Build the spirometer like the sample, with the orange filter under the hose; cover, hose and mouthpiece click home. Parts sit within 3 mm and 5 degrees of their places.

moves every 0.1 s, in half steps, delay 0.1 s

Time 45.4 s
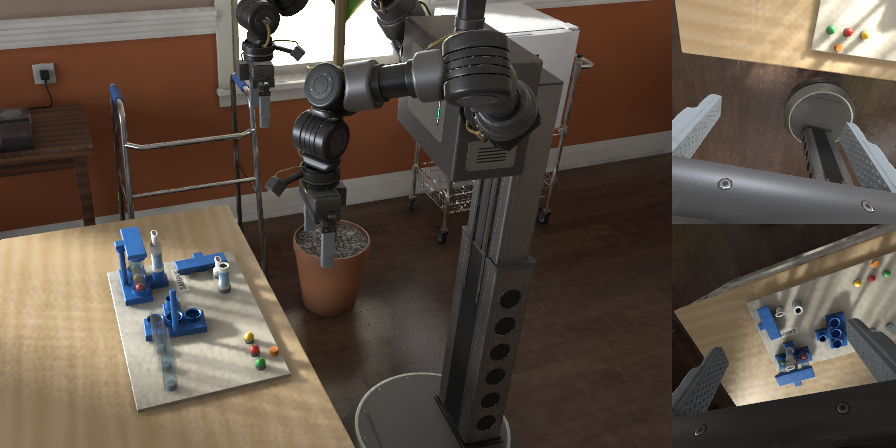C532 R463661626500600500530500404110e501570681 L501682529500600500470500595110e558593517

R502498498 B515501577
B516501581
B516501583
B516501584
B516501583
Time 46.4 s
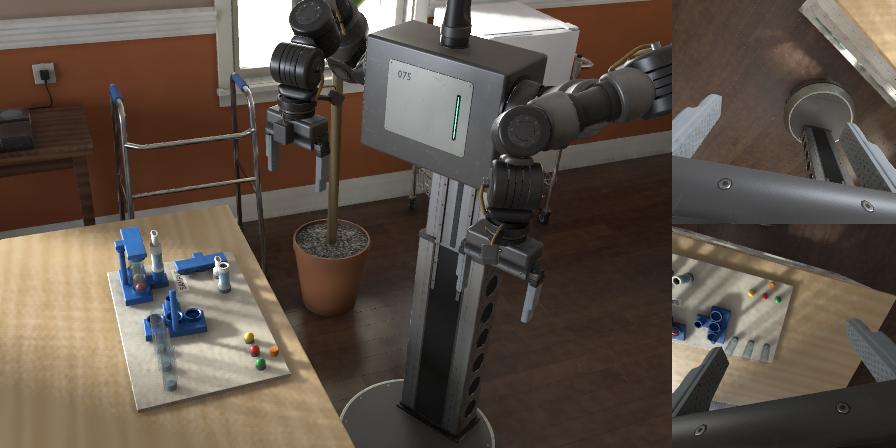C532 R489661553500600500577500437110e490570620 L574683493500600500422500563110e629593516

B512501560
B511501554
R498500502 B509501545
L496498503 B507501538
L496498503 B505501529
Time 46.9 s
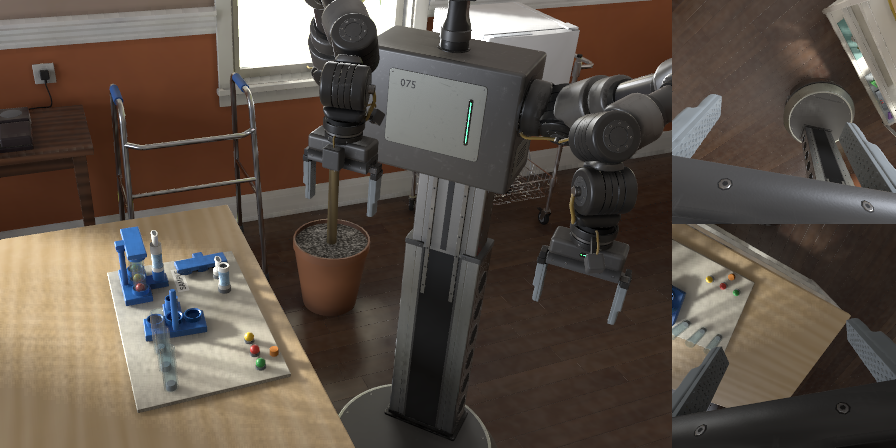C532 R509661532500600500589500455110e495570597 L605683491500600500411500545110e653593525

R497498505 B504501520
B502501510
L496500501
R496500501
L496498501
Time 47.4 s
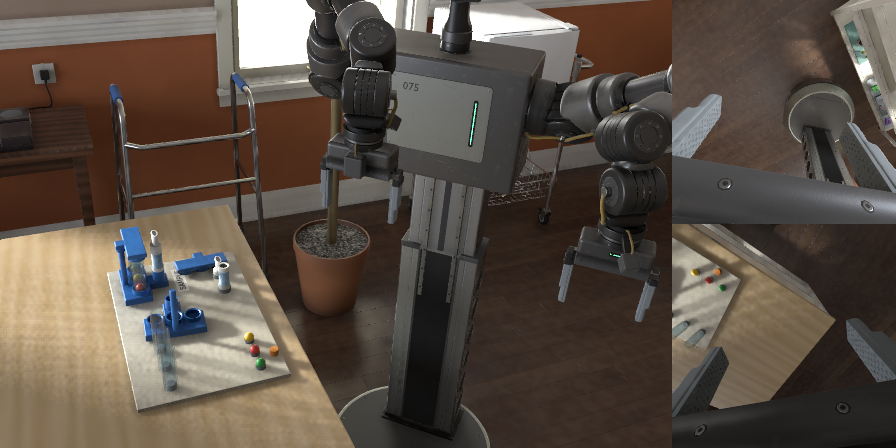C532 R515661527500600500592500461110e497570591 L614683492500600500408500539110e660593529

hold
hold
hold
R489518510500504500460
R475542520500510500460
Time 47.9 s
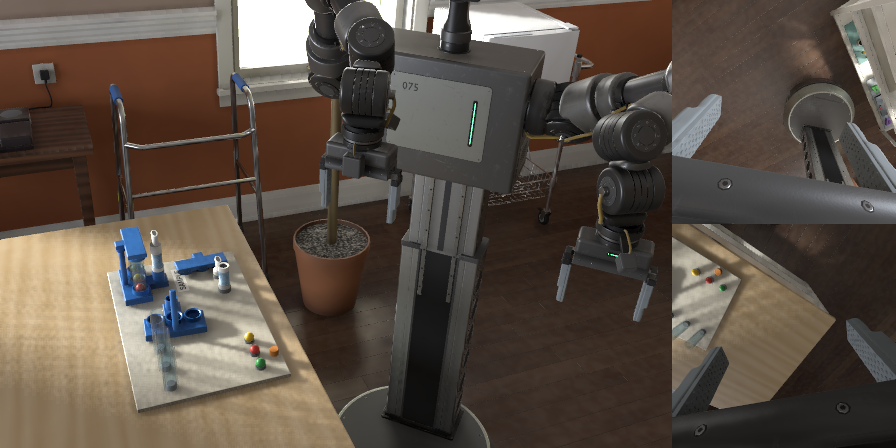C532 R515661527500600500592500461110e497570591 L613682492500600500408500539110e659593529

R459566533502520500460
R449582538502530498460e433528484
R446592543502538498460e405546476
R444596545504544497463e388566471
R444596545504550497500e381582474
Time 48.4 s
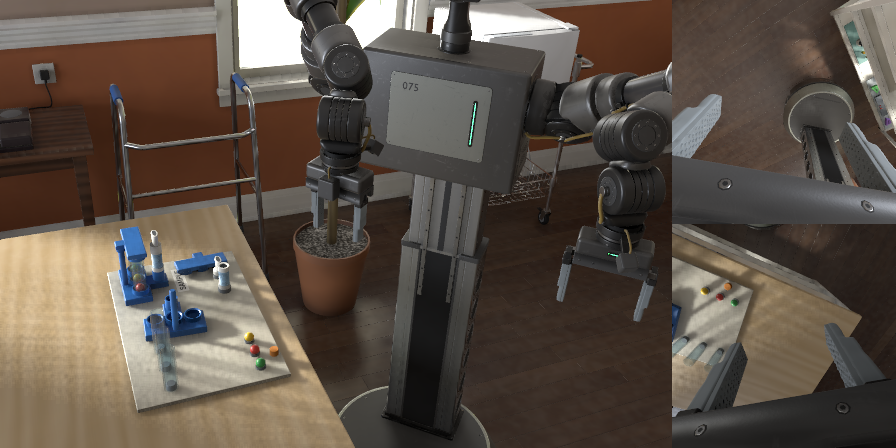C532 R505678535501600501582500443065e483576588 L613682492500600500408500539110e659593529

R444594543504552497500e390588481
R444596545502556498500e391598489
R446594545502558498500e392606496
R446594545502558498500e406600506
R446596543501558496500e415598515
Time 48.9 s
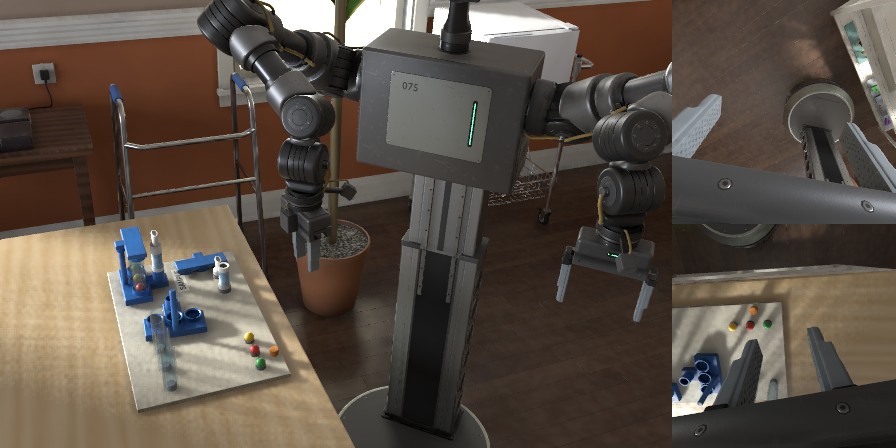C532 R491703546505600502547500412043e453599585 L613682492500600500408500539110e659593529

R446596543501558496500e419598525
R446594543501558496500
R446596543501558496500e431596539
R448596542499554496500e436596546
R448596542500550498500e441590552
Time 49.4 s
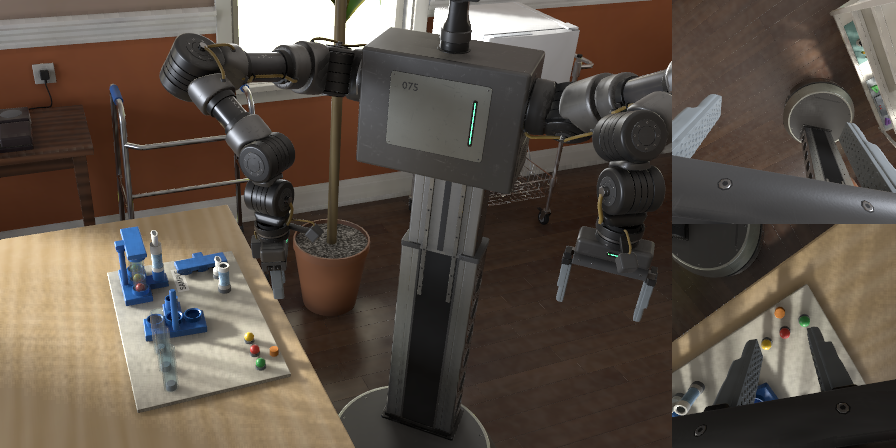C532 R477728557509600500497501400043e433624592 L613682492500600500408500539110e659592529

R448594540498546498500e450592556
R449594538498540498500e457592559 Le500502500
R453590536498534498500
R464574528500524498500
R478554518500514498500
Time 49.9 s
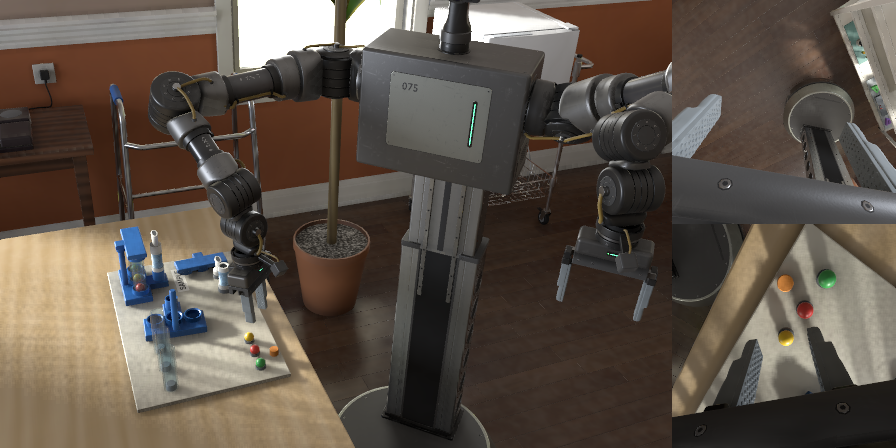C532 R464752568510599495458500409043e421647606 L613682492500600500408500539110e659593529

R489528508
R496510503
hold
hold
hold
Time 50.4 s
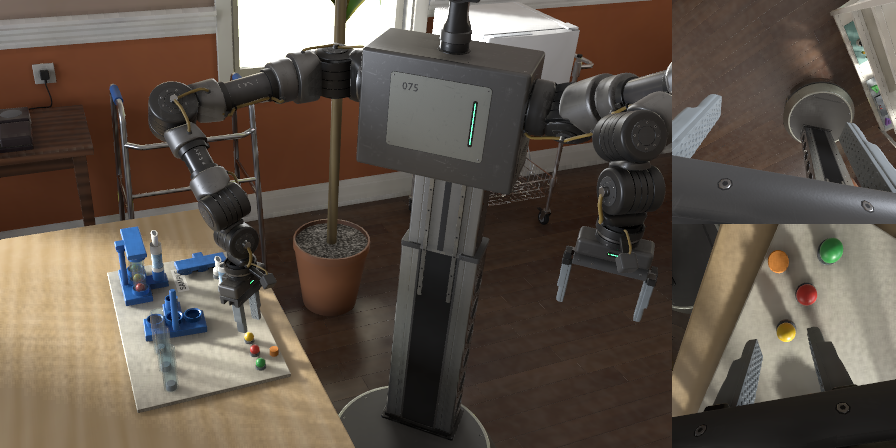C532 R461760570511599495453501412043e420652609 L613683492500600500408500539110e659593529

R502524498
R502546498
R500550500
R498534500498500500500
R500518500
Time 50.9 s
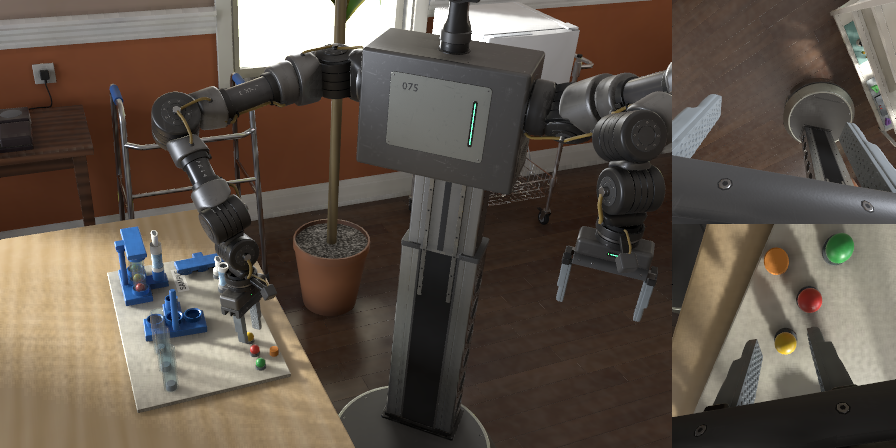C532 R461767570511599495453501412043e421657608 L613683492500600500408500539110e659593529

hold
hold
R500498500500500500476
hold
R500500500
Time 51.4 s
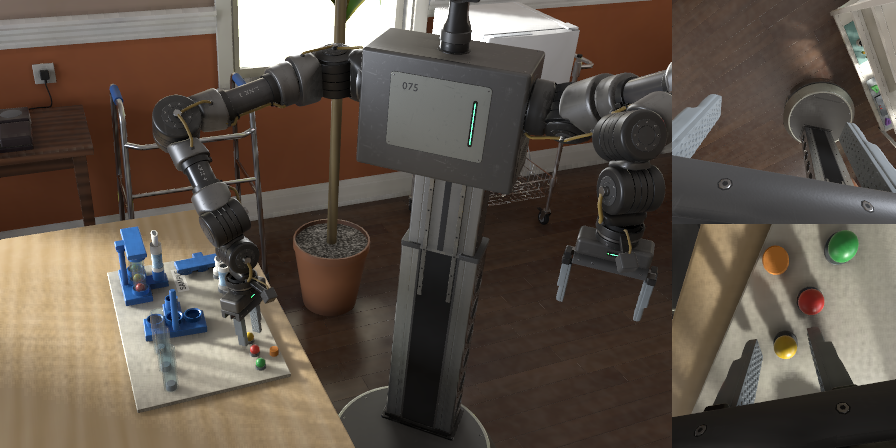C532 R461769570511599494453500412036e422659608 L613682492500600500408500539110e659593529

hold
hold
hold
R498484502
R495466505500502500500
R478458514500510500500
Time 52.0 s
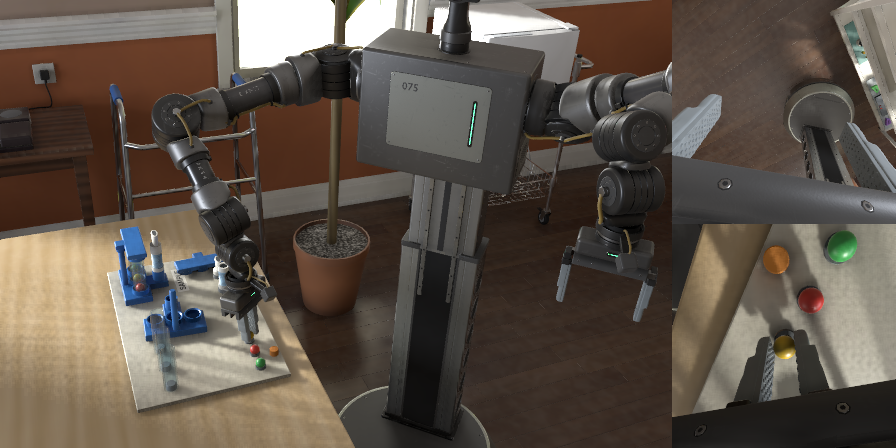C532 R461767570511599494453500412020e421658608 L613683492500600500408500539110e659593529

R460464526500520500500
R447472537500530500500
R437480540500536500500
R437486540500538500500e474484567
R441490537500536500500e481484558
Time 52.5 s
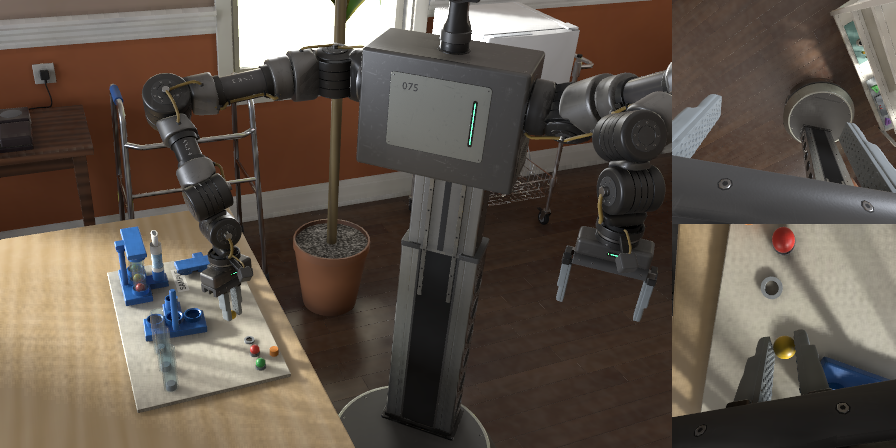C532 R449759578509599492434500425020e415652621 L613682492500600500408500539110e659593529

R444490533500538500500e483486557
R444490529500538500500
R441490525500538500500
R439492522500536500500
R435492512500536500500
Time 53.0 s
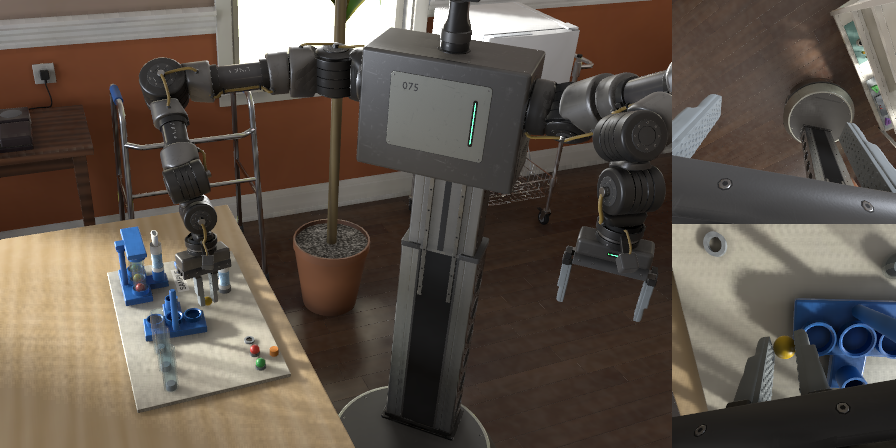C532 R435757586506599489413500451020e411649636 L613682492500600500408500539110e659593529

R437492500500534500500
R442494479500530502500
R450500463502526502500
R462510463500518500500
R476518475500512500500
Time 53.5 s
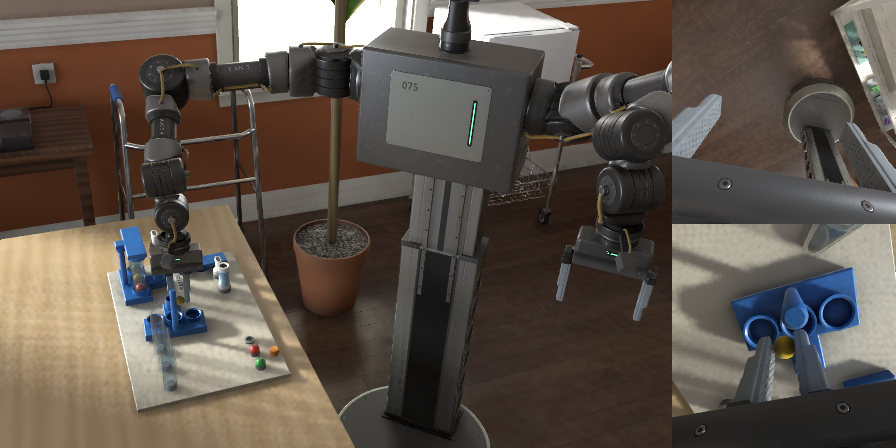C532 R420756582503599488403500476020e410649639 L613682492500600500408500539110e659593529

R488516490
hold
hold
hold
hold
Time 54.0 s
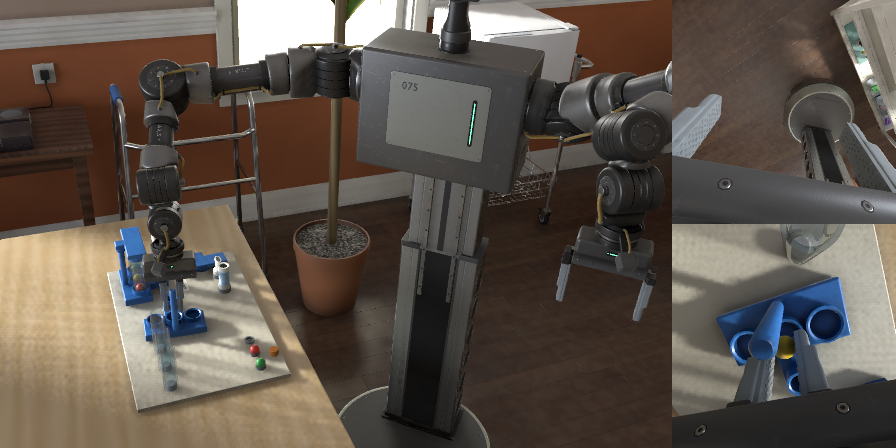C532 R418758580503599488402500479020e411650636 L613682492500600500408500539110e659593529

R500508500
R498516500
R498518500
R500514500
R502514500
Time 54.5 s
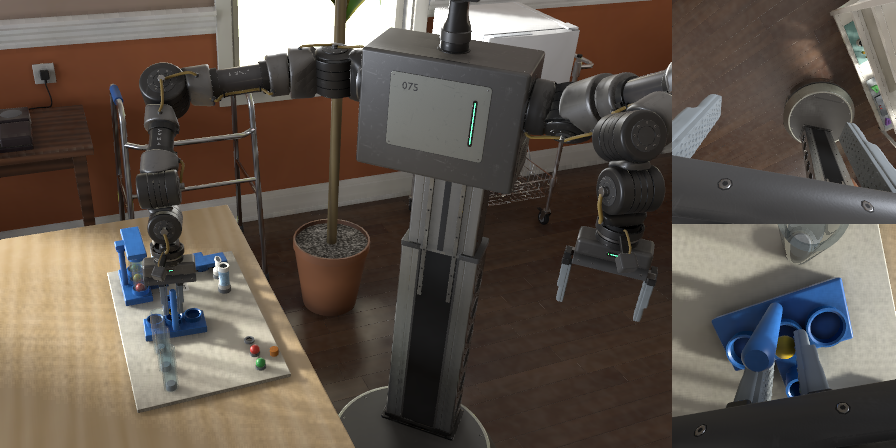C532 R417761580502599488402500479020e411652635 L613682492500600500408500539110e659593529

R500512500
R500508500
hold
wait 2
R500500500500500500509
hold
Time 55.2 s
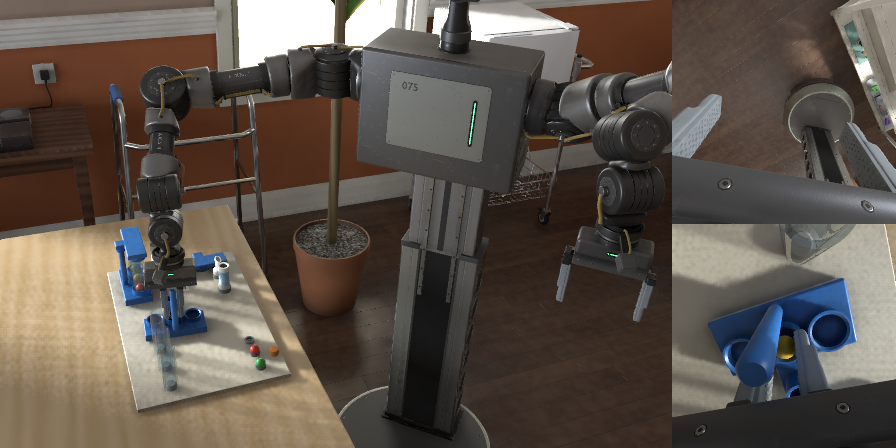C532 R417763580502599488402500479020e411653635 L613682492500600500408500539110e659593529

hold
hold
hold
hold
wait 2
R502480502
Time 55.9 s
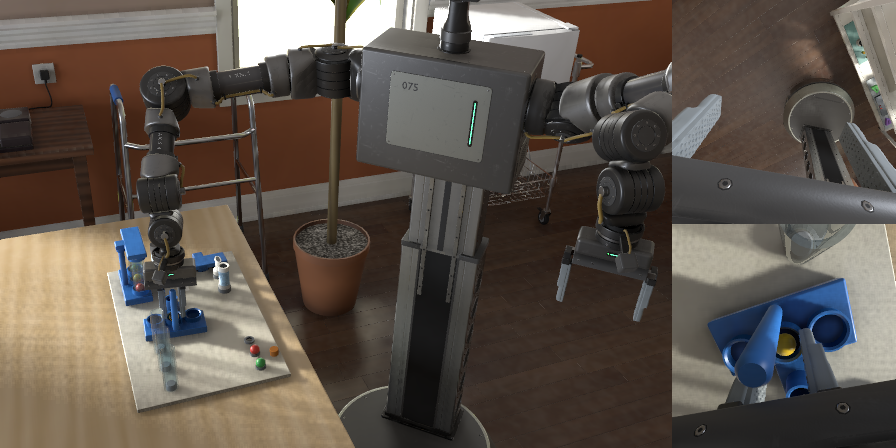C532 R417763580502599488402500479029e411653635 L613682492500600500408500539110e659593529

R505460503500502500500
R516456510500506500500
R529468518502512500500
R546482525504520499500e497486509
R558492523504528499500
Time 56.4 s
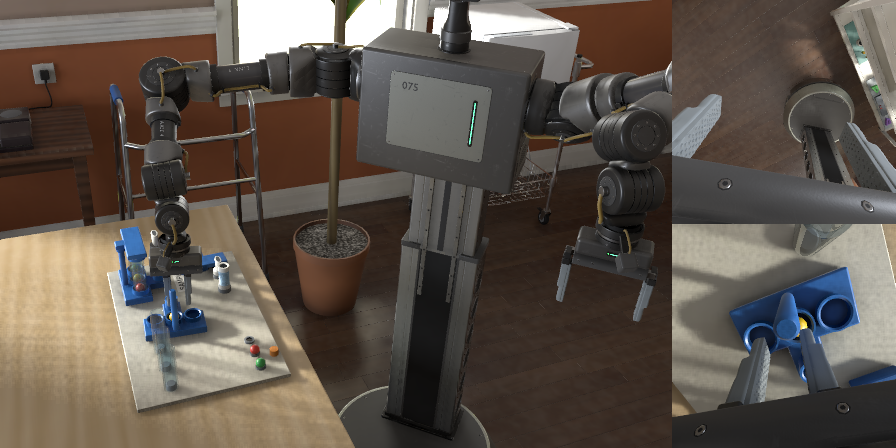C532 R422755583502599489401500485029e410650638 L613682492500600500408500539110e659593529

R570500509504536501500
R579502488506544501500
R588502464508554499500
R591504446508560497500
R591504433508562497500e545516384
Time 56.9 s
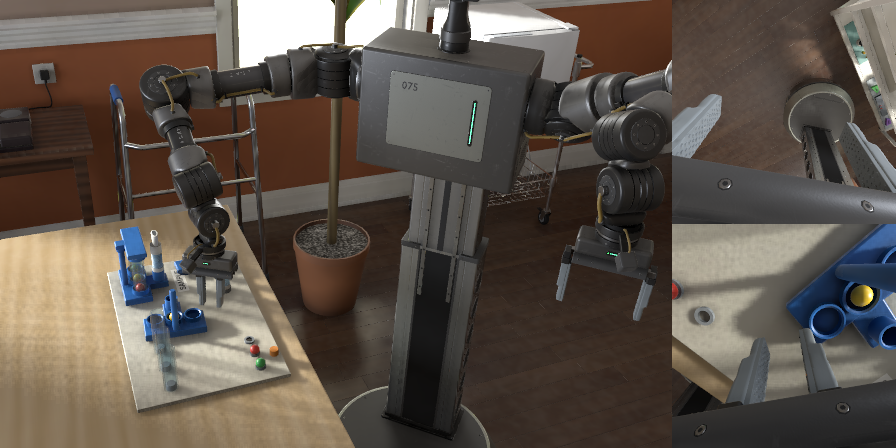C532 R441755580498600493403500523029e412651629 L613682492500600500408500539110e659593529

R588506430508562497500e551516387
R582506431506556497500e557518396
R575512438506546497500e555520413
R557518453504530497500
R538520468502516498500
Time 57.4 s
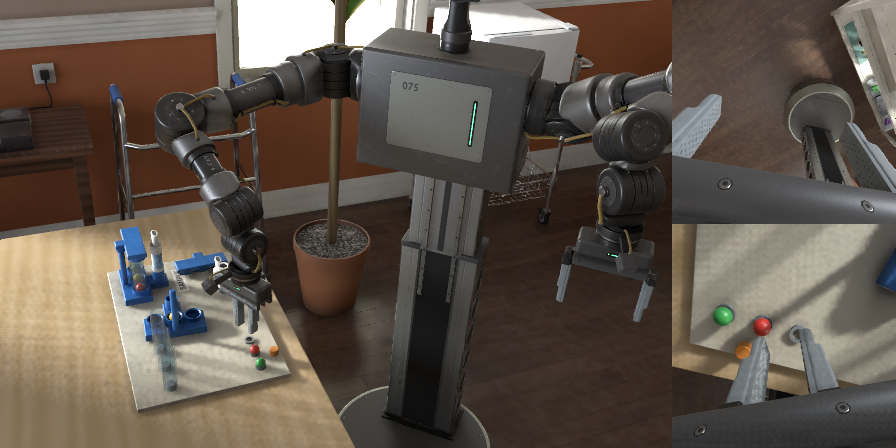C532 R462758563499600500424500565029e425655602 L613682492500600500408500539110e659593529

R518514485
hold
hold
hold
hold
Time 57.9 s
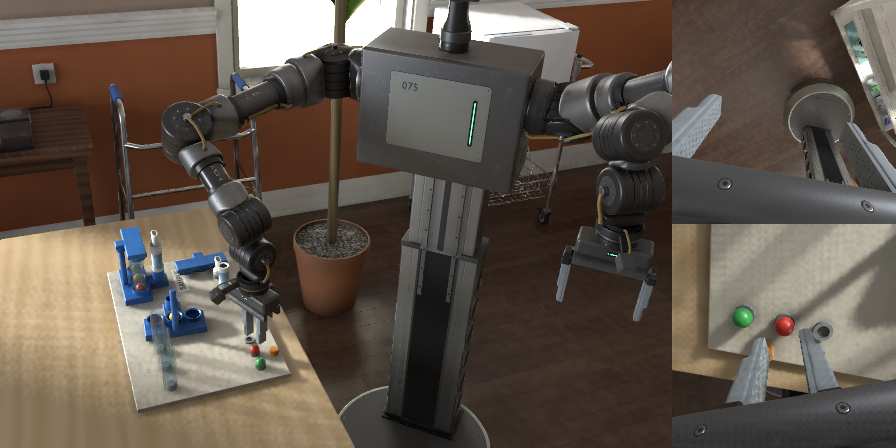C532 R465760560500600500427500568029e429658596 L613682492500600500408500539110e659593529

R498522500
R498544500500502500500
R498548502
R500536500
R500518500
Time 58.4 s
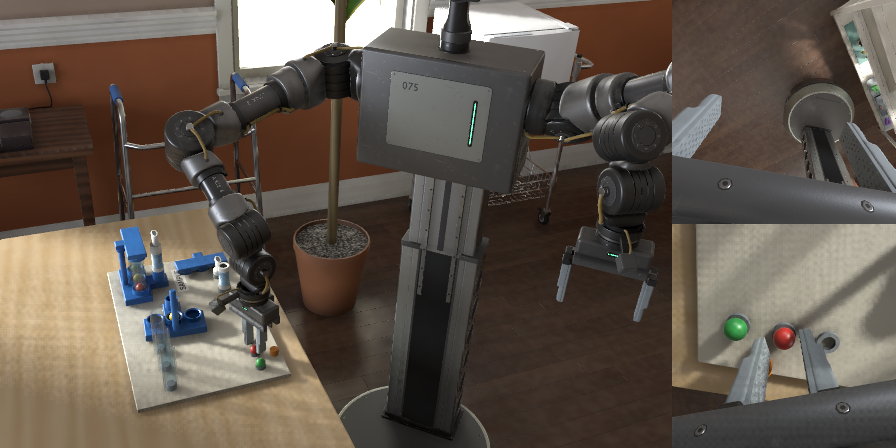C532 R465768560500600500427500568029e430663596 L613682492500600500408500539110e659593529

R500506500
hold
R500498500498500500490
hold
R500500500500500500500
